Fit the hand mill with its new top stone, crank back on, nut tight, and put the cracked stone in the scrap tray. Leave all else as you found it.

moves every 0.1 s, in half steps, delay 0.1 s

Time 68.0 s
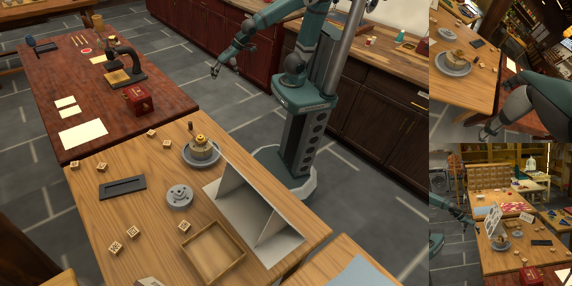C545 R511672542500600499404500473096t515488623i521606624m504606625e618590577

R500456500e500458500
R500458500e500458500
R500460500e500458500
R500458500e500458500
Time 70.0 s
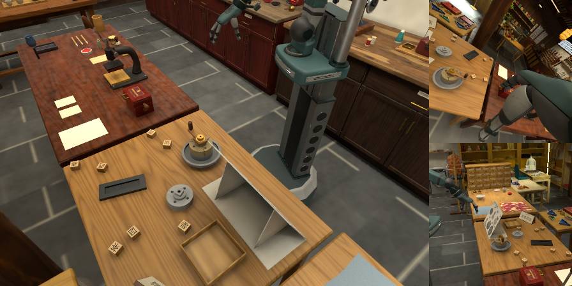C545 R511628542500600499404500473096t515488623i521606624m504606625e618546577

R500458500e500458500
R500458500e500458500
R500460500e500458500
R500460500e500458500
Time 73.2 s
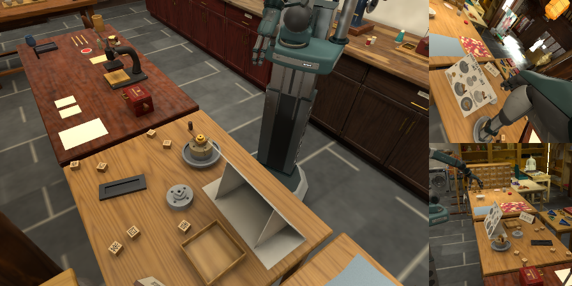C545 R544609460501600500451500413096t515488623i521606624m504606625e594527560

R500498502 B507500524
B503500513
R498500500
hold
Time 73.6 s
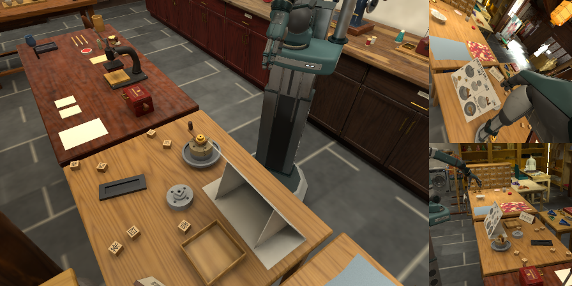C545 R547609456501600500455500411096t515488623i521606624m504606625e593527559

hold
hold
hold
E490507
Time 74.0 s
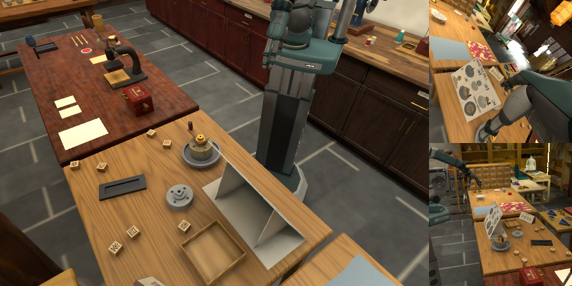C545 R547609457501600500455500411096t515488623i521606624m504606625e594527559

E465523
E432545
E402565
E386576
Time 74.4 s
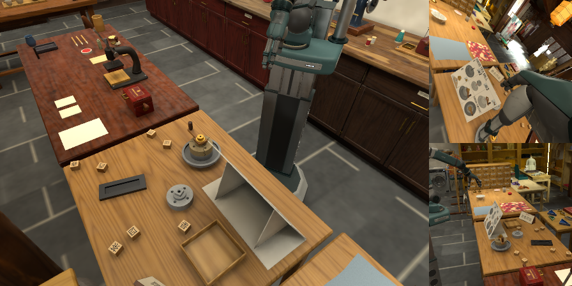C545 R547609457501600500455500411096t515488623i521606624m504606625e594527559

E389573
E412558
hold
hold
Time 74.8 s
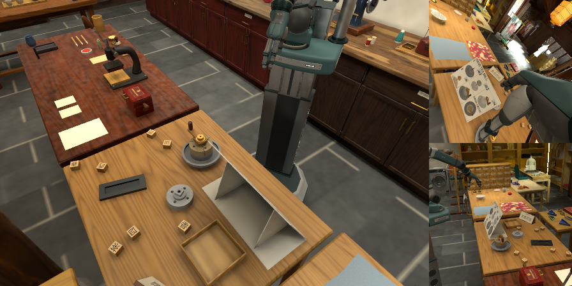C545 R547609457501600500455500411096t515488623i521606624m504606625e594527559

hold
hold
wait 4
Ri499500500m500490500
Ri497500500m500466493
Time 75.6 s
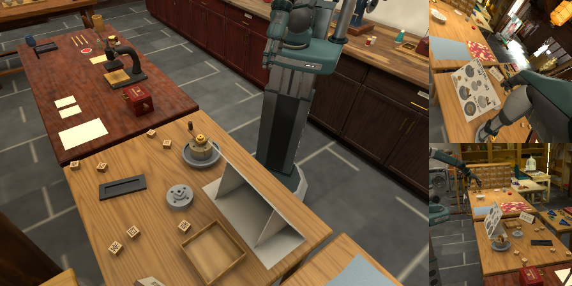C545 R547609457501600500455500411096t515488623i521606624m504606625e594527559

Ri495500500m501445471
Ri495500500m502452457
Rm502474462
hold
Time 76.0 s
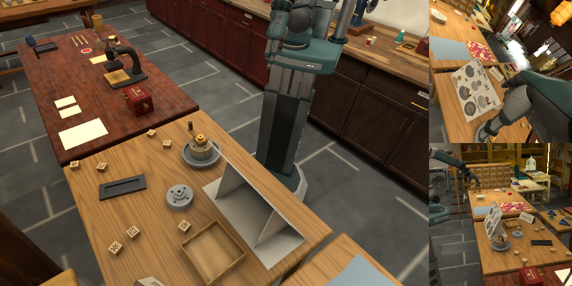C545 R547609457501600500455500411073t515488623i516605624m505547590e594527559

Rm500498493
Rm500500495
Rm500500496
hold
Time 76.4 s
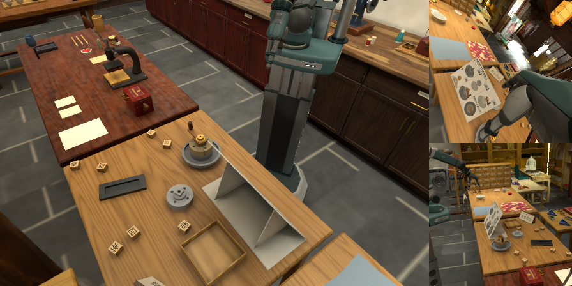C545 R547609457501600500455500411072t515488623i515605624m506544576e594527559

R494504500500502500500t500507502i500488502
R480518501494508500500t500512502i500483502
R460534499489514503500t500511501i500486501
R439552498482520505500t500511500i500496500
